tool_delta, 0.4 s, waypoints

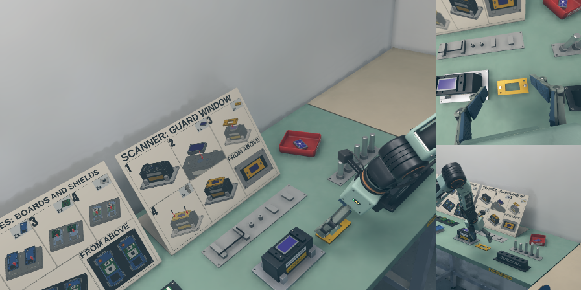R 171 732 669, -36 86 35, 66 -2 75, 109. Camera 793, -9 57 81, 99 16 0

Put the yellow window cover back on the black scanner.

R490505520493506516500
